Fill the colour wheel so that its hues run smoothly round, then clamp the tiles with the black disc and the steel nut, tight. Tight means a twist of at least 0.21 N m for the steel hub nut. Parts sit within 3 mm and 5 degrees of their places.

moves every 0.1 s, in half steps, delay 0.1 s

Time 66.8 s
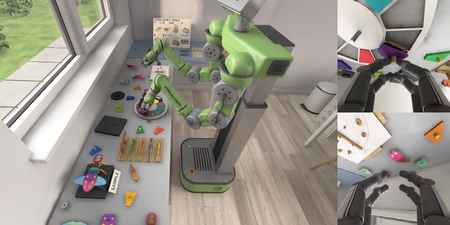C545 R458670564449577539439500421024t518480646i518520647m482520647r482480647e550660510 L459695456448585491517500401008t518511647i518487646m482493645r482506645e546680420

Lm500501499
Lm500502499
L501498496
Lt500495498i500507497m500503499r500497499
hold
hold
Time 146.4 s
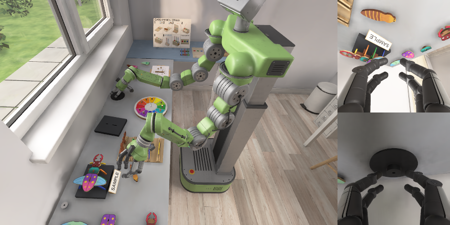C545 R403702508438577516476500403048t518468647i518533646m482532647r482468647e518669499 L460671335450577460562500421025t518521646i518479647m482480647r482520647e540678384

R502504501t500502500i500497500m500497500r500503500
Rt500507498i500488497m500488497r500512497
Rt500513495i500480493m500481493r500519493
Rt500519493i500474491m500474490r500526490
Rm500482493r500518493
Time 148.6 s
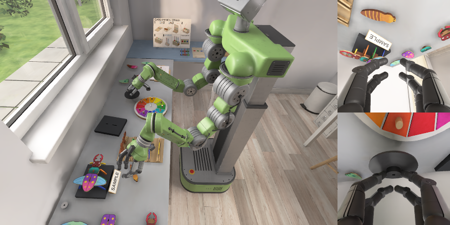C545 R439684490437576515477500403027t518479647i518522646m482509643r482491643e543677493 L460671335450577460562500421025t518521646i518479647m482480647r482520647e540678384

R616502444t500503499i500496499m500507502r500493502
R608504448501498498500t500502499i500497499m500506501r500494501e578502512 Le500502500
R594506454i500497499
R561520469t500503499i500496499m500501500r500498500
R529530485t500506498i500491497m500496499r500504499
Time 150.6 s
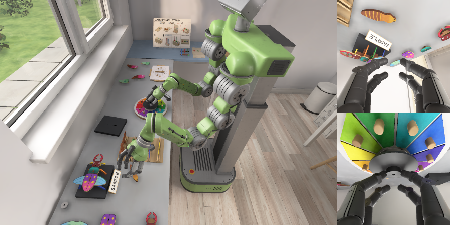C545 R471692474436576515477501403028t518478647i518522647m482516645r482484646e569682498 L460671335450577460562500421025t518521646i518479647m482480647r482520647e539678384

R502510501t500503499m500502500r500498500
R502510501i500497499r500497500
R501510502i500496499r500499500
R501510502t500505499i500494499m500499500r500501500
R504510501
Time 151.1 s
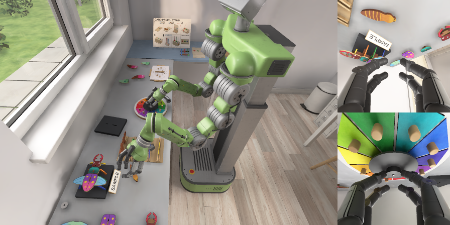C545 R471695474436576515477501403028t518478647i518523646m482518646r482482646e570683498 L460671335450577460562500421025t518521646i518479647m482480647r482520647e539678384

R504510501t500504499
R502508501
hold
hold
R501502502t500503499i500496499
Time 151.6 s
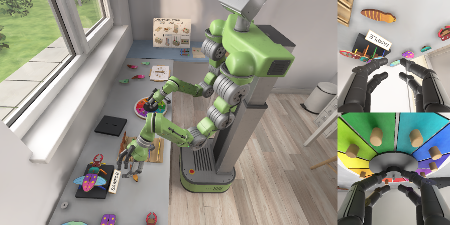C545 R471697474436576515477500403028t518478647i518522647m482517645r482483645e571684499 L460671335450577460562500421025t518521646i518479647m482480647r482520647e539678384

Rt500501500i500498500
Rt500499500i500501500
Rm500501500r500499500
Rt500498500i500502500m500503500r500497500
Rt500497500i500503500m500504500r500496500
Rt500495500i500506500m500506500r500494500
R502502501t500491500i500510501m500510501r500490501
Ri500511501m500509501r500491501
Rt500493499i500510500m500507501r500493501
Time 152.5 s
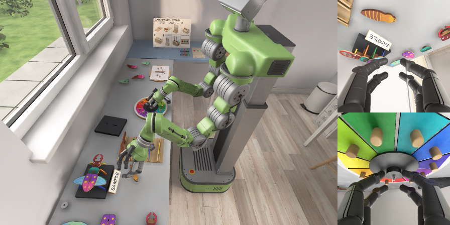C545 R471697474436576515477500403037t518473647i518526646m482523646r482477646e571684499 L460671335450577460562500421025t518521646i518479647m482480647r482520647e539678384

Rt500499499i500509500
R501490502t500502499i500507500m500502500 L505498495
R501472502t500501500i500503501m500498500r500502500 L509498490
R499448502t500506501i500492501m500495500r500505500 L514498479502500499500
R499434504t500511500i500489500 L519500468
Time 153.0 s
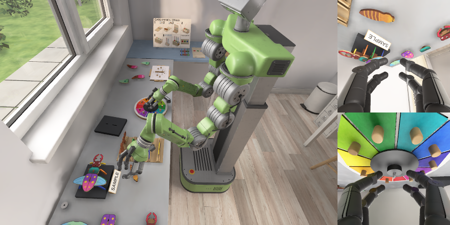C545 R471695474436576515478500403052t518468646i518536646m482529647r482471647e570683498 L460671334450577460562500421025t518521646i518479647m482480647r482520647e540678384

R487426515500504500500i500488500m500495500r500505500 L526500453503500497500
R474428534500506500500t500505500i500494500m500495500r500505500 L533500443504502495500
R452446559500510500500t500502500i500495500 L537498436504502495500
R435470581500512500500m500498500 L538498432504500495500
R431484597500514500500t500507498i500491497m500492497r500508497 L538500432504500495500
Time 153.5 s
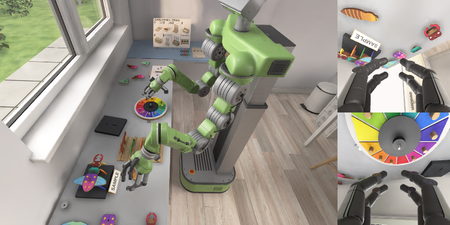C545 R465678480437576517474500404030t518478647i518524647m482522647r482478647e560678494 L467671321452580464561501421025t518521646i518479647m482480647r482520647e541676377

R437492605500516500500t501500500i500499500m500499500r500501500 L540500432504500495500
R447494612500516500500t500499500i500499500 L540498432504500495500
R458492617499514502500t500497501 L541498430504500495500
R472494621501514502500r500498501 L540500432504502495500
R483494624502516501500 L540500432504500495500
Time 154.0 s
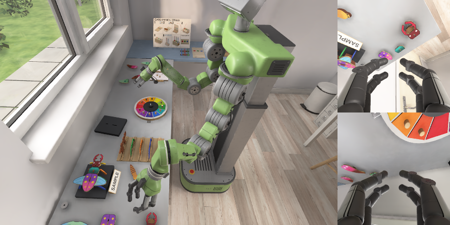C545 R449675508440576525462500408025t518480646i518520646m482520646r482481646e547676497 L477672303456583467561501420025t518521646i518479647m482480647r482520647e542672366

R500494625500516500500 L540498432504500495500
R517494623500516500500 L540498432502500494500
R529494623500516500500 L538498434502500494500
R536492621500518500500 L536500438503500497500
R539494611500518500500 L532498447503500497500
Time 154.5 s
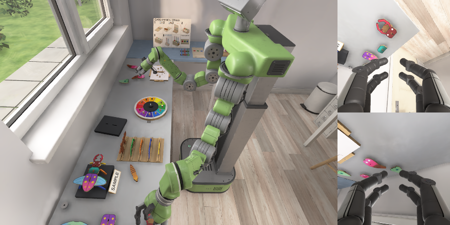C545 R450674540444576532449500414025t518479646i518520646m482520646r482480647e543674506 L487673285460587470560500420025t518521646i518479647m482480647r482520647e544666355

R540496601502516501500 L527498456501500496500
R534496578502512501500 L519498468
R524496555500508500500 L514498481
R513496529500506500500 L509498492500500500500
hold
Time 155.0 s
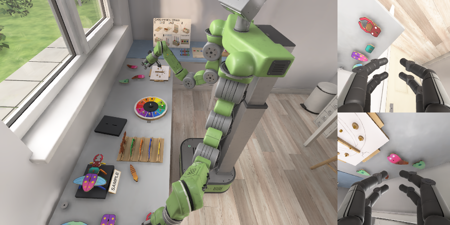C545 R459673563448576539440500420025t518479646i518520646m482520646r482480647e544674513 L493673274462588472560501420025t518521646i518479647m482480647r482520647e546661348

R501500502
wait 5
R501500502
hold
hold
hold
B499503495
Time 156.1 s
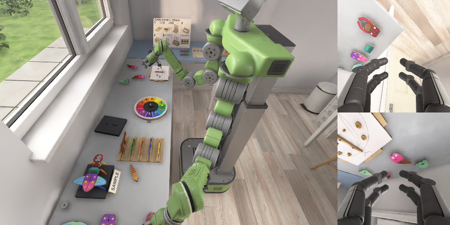C545 R459673565449576540439500421025t518479646i518520646m482520646r482480647e544674513 L493673273462588472560501420025t518521646i518479647m482480647r482520647e546661348

B497509485
B494518471
B492527459
L503502495 B491534447
B489539438
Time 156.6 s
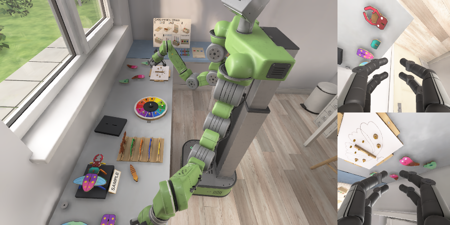C545 R473673569453577544431500427025t518479646i518520646m482520646r482480647e551674510 L480672276459588476552500414025t518521646i518479647m482480647r482520647e540661345

B488544430
B487548425
B488550422
B487550421
B488549423
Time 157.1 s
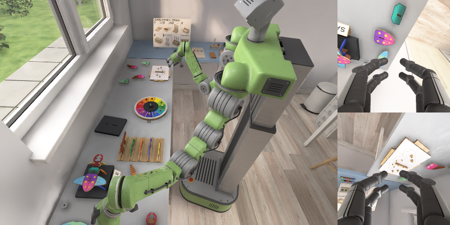C545 R513673571466576555415500448025t518479646i518520646m482520646r482480647e572674494 L443673286454588488527501404025t518521646i518479647m482480647r482520647e520661337

B488547426
B489543432
B489538439
B491532449
B493524461
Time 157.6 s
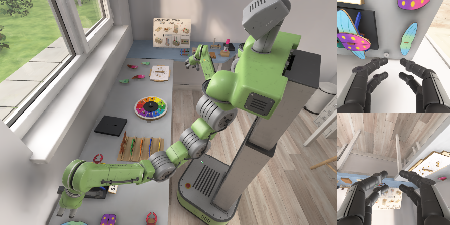C545 R550672563481576562404500471025t518479646i518520646m482520646r482480647e589674474 L411673305453588499503501400025t518521646i518479647m482480647r482520647e498661336

B495516474
B497508487
hold
hold
hold
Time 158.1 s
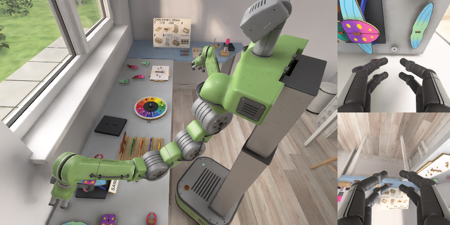C545 R559673560485576563403500477025t518479646i518520646m482520646r482480647e594674466 L404673311453588502496501400025t518521646i518479647m482480647r482520647e491661336

hold
hold
L495508498t500504500i500496500m500496500r500504500
L487518501t500506500i500494500m500493500r500507500
L473534503t500506500
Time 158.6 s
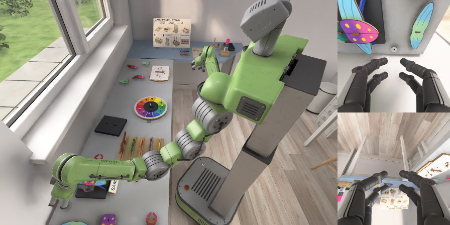C545 R559673560485576563403500477025t518479646i518520646m482520646r482480647e593674466 L403674311453588502496501400029t518522646i518478647m482478647r482522647e491661336

L461550501
L456558499
L458556498
L470542500498502501500
L481526501
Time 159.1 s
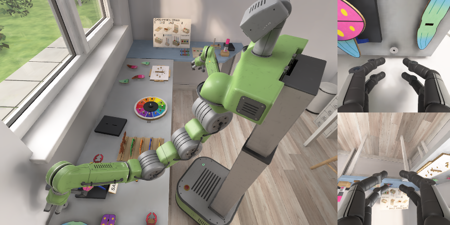C545 R559673560485576563403500477025t518479646i518520646m482520646r482480647e593674466 L393686311453588503496501400038t518527646i518473647m482473647r482527647e488662337

L492510501
hold
hold
hold
L502500499
L500504500
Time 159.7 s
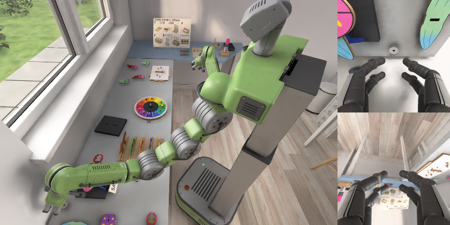C545 R559673560485576563403500477025t518479646i518520646m482520646r482480647e594674466 L390690311453588502495500400038t518527646i518473647m482473647r482527647e487662337

L498508501
L498508501
L498508501
L498508501
L500510500
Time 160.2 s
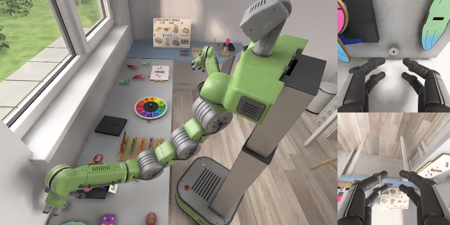C545 R559673560485576563403500477025t518479646i518520646m482520646r482480647e593674466 L389693311453588502495500400038t518527646i518473647m482473647r482527647e487662337

L500508500
L500508500
L498508501
L498510501
L498508501
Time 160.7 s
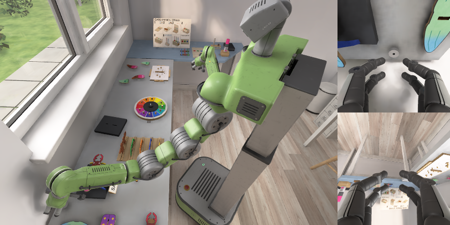C545 R559673560485576563403500477025t518479646i518520646m482520646r482480647e594674466 L389696311453588502495500400038t518527646i518473647m482473647r482527647e487663337

L500508500
L500508500
L500510500
L501508502
L503510501
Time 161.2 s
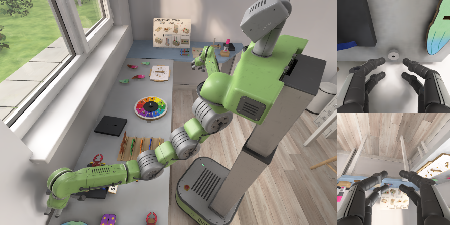C545 R559673560485576563403500477025t518479646i518520646m482520646r482480647e594674466 L388699311453588502495500400038t518527646i518473647m482473647r482527647e486663338

L503510501
L502510499
L502508499
L502510499
L503510501
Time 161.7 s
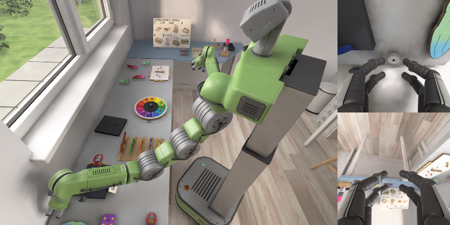C545 R559673560485576563403500477025t518479646i518520646m482520646r482480647e594674466 L388702311453588502495500400038t518527646i518473647m482473647r482527647e487664338

L503508501t500496500i500505500m500505500r500495500
L503504501t500490500i500511500m500510500r500489500
Lt500488500i500513500m500512500r500488500
L502502499t500497500i500503499m500503499r500498499
Lt500496498i500509497m500508497r500493497
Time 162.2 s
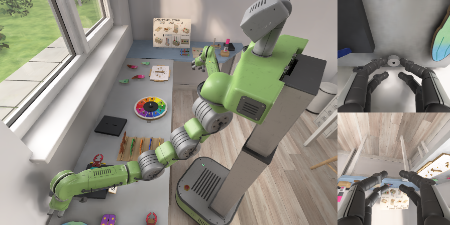C545 R560673560485576563403500477025t518479646i518520646m482520646r482480647e594674466 L388703312453588502495500400023t518519647i518480647m482482647r482517647e487664338

L502504499t500490495i500517492m500514493r500486493
Lt500485493i500524490m500521491r500479491
Li500522491m500516493
Lt500484494i500523491m500510496r500490496
hold
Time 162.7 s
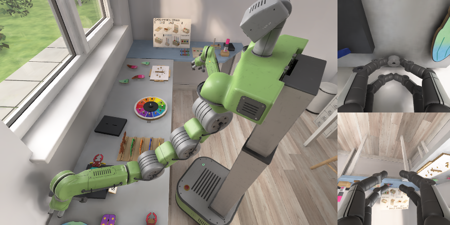C545 R559673560485576563403500477025t518479646i518520646m482520646r482480647e593674466 L388704311453588502495500400020t518518646i518482646m482494641r482506642e487664338

hold
L506484500
L508466499
L510442498t500487496i500520493m500506498r500494498
L513430501t500492498i500513497m500499501r500500501
L517424504t500493498i500511497m500498501r500501501
L519424509t500490496i500514495m500501499r500498499
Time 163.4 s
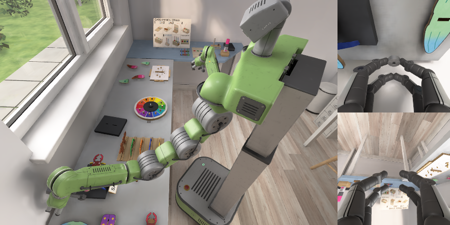C545 R559673560485576563403500477025t518479646i518520646m482520646r482480647e593674466 L389694311453588502495500400021t518518646i518482646m482494642r482506642e487663338

L527428528500502500500t500488496i500516494m500505498r500495498
L537436552500504500500t500487495i500519492m500507497r500493497
L547458582500506500500t500486494i500521491m500509496r500492496
L552480604502510499500t500484493i500523490m500510495r500490495
L557496615502510499500
